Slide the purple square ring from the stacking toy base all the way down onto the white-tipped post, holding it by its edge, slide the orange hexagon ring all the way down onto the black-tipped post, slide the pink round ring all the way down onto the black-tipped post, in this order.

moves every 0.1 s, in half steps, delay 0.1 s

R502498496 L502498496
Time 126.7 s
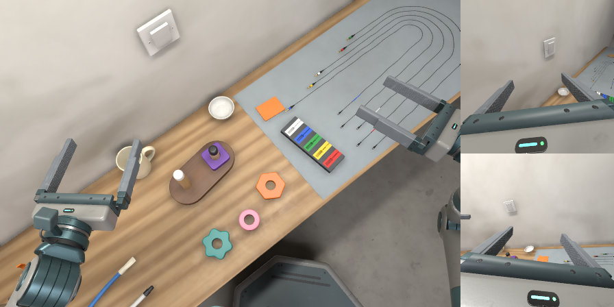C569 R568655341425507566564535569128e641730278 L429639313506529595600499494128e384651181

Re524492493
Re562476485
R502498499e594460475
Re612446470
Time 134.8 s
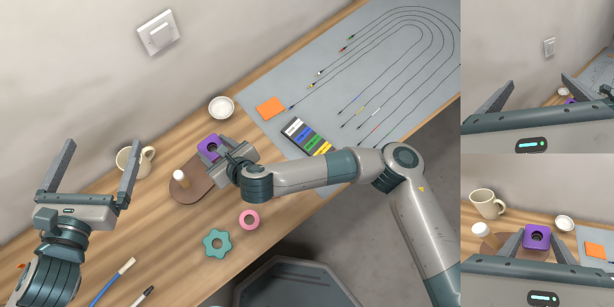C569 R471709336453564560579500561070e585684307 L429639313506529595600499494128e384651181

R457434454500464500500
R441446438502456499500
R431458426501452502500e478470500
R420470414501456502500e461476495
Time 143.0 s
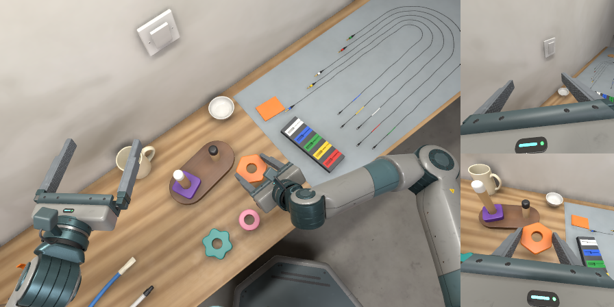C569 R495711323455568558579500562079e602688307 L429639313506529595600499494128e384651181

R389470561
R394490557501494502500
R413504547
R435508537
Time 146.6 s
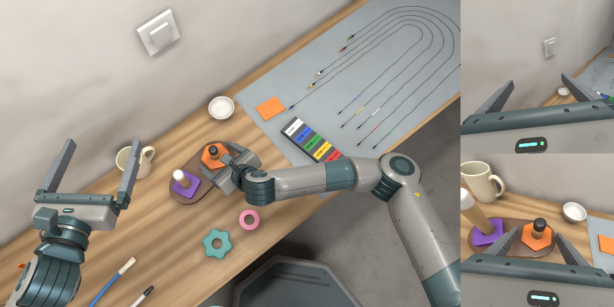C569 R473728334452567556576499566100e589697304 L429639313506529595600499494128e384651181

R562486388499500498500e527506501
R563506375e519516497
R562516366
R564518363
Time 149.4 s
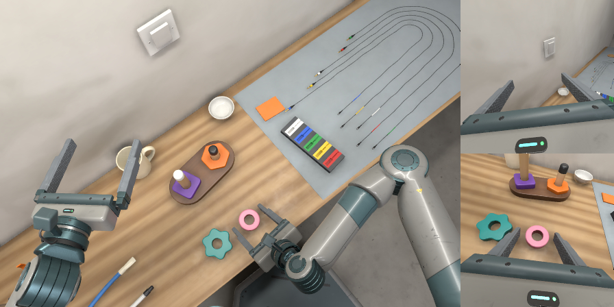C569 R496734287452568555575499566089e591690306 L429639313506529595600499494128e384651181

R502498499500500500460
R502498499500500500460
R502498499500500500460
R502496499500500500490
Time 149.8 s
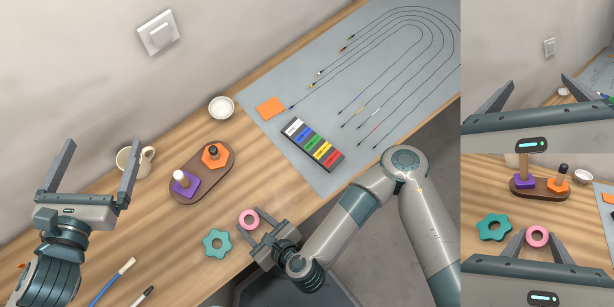C569 R496734287453569555575500566061e591689306 L429639313506529595600499494128e384651181

R501486497500500500490
R500472500500500500490
R493448514
R483430536e502444511
R469420562
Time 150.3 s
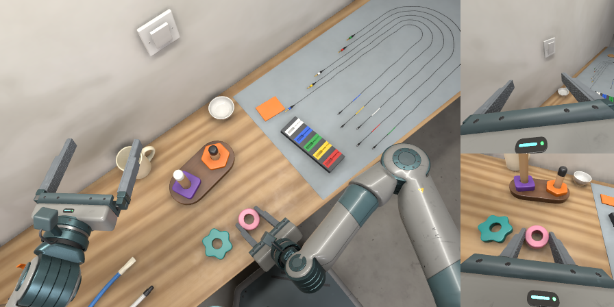C569 R496731288453569555575500566061e591688307 L429639313506529595600499494128e384651181

R460420583
R452424597
R448428605
R445434607e503452505
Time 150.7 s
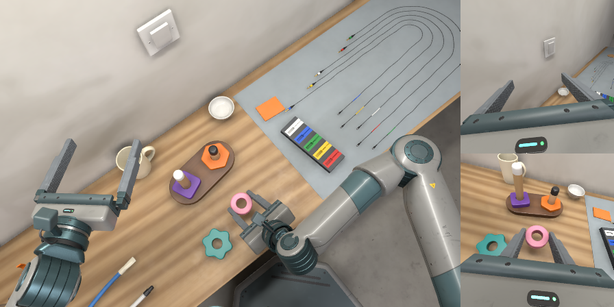C569 R490720299453569555576499565061e592678308 L429639313506529595600499494128e384651181

R444440610e501456504
R444450610e488464501
R446458609502500503500e486474500
R448472605
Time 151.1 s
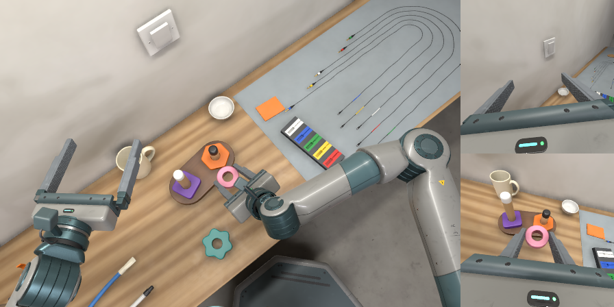C569 R481710318453569555576499566061e592670309 L429639313506529595600499494128e384650181

R452484600
R461492582
R471498561501500502500
R484500533
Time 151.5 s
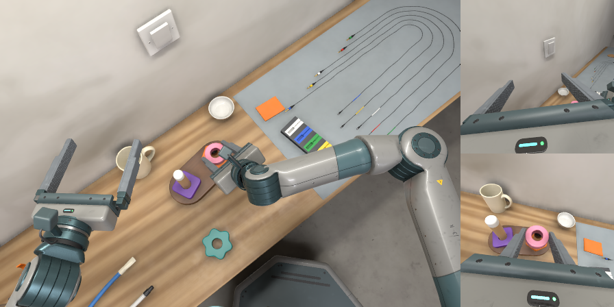C569 R473707333453569555576500565061e589669309 L429639313506529595600499494128e384651181

hold
hold
hold
hold
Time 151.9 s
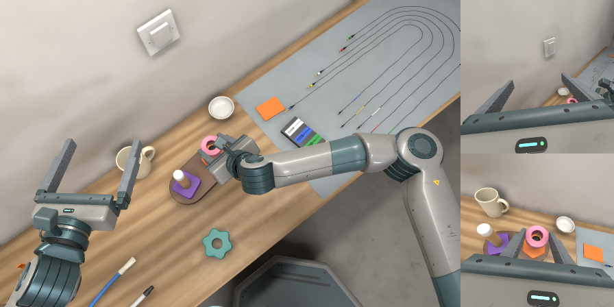C569 R472708336452568555576500565061e588669309 L429639313506529595600499494128e384651181

R502508499
R501516497502500499500
R501526497
R501534497
R502548499
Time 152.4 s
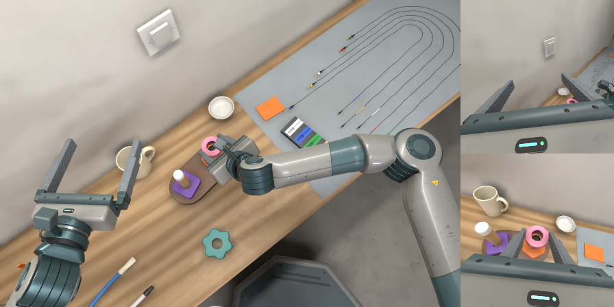C569 R472710336452568555576499566061e588670309 L429639313506529595600499494128e384651181

R502562499
R502566499
R501564497
R501550497e498528497
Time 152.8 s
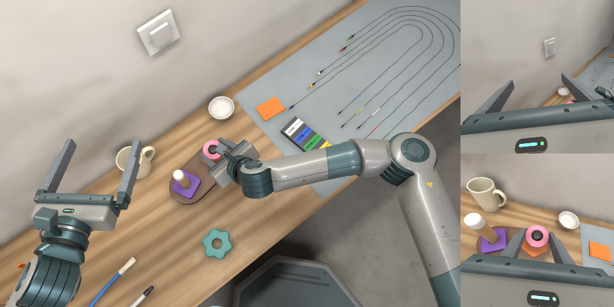C569 R472718337453568555576499565061e588676308 L429639313506529595600499494128e384651181

R502536496
R503520498
hold
hold
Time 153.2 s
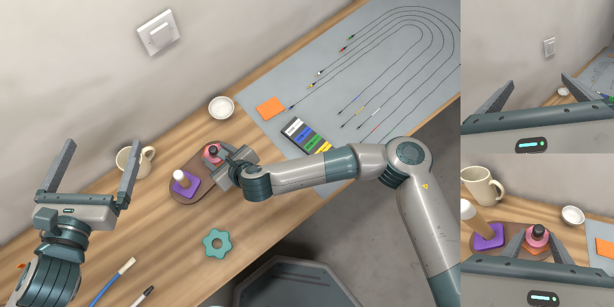C569 R472726337453568556576499565061e588680308 L429639313506529595600499494128e384651181

hold
hold
R501500497500500500529
hold
hold
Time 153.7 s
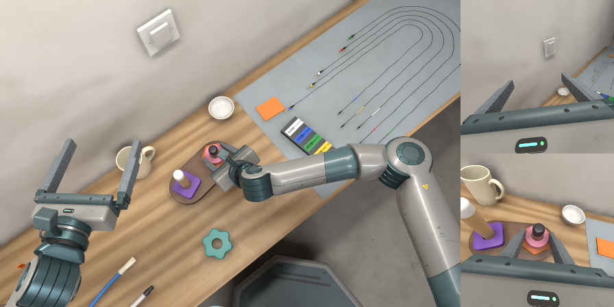C569 R472726337453568555576499565062e588680308 L429639313506529595600499494128e384651181

hold
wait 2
R504486495
R509472492
R514446485
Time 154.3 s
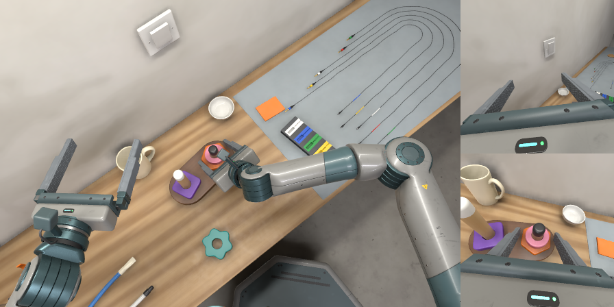C569 R472726336453568555576499565090e588680308 L429639313506529595600499494128e384651181

R519424478
R524404472
R528392467
R528388467e513424505
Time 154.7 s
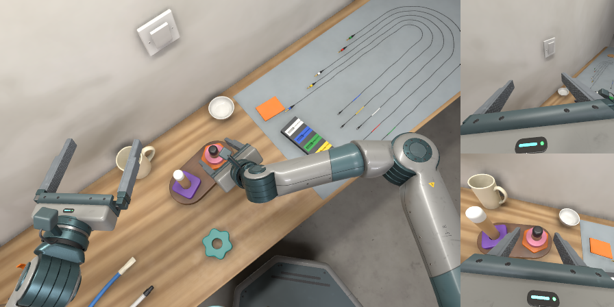C569 R474716334452568555576500565090e590675308 L429639313506529595600499494128e384651181

R528394469
R522414475
R517438479
R511462488
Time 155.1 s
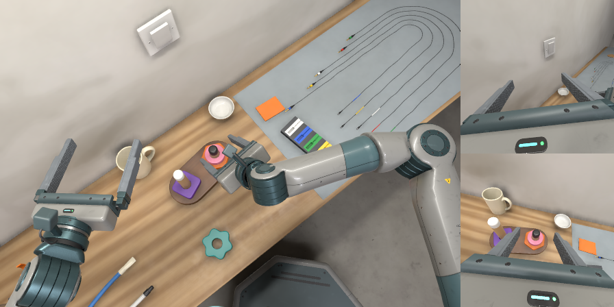C569 R478700329452568556576499565090e592664309 L429639313506529595600499494128e384651181

hold
hold
hold
hold
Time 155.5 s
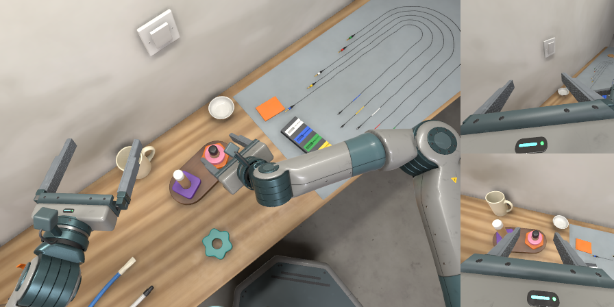C569 R479696328453568555576499565090e593661309 L429639313506529595600499494128e384651181

hold
hold
hold
hold
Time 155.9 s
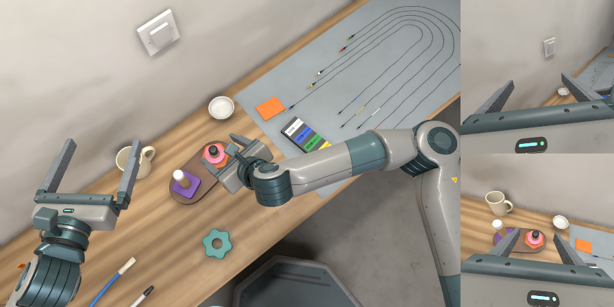C569 R479696328453568555576499565090e593661309 L429639313506529595600499494128e384651181

hold
hold
hold
hold
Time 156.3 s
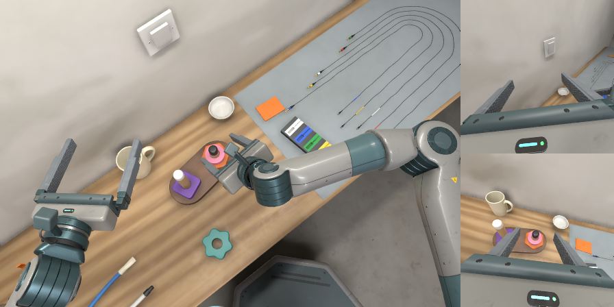C569 R479696328453568555576499565090e593661309 L429639313506529595600499494128e384651181

done
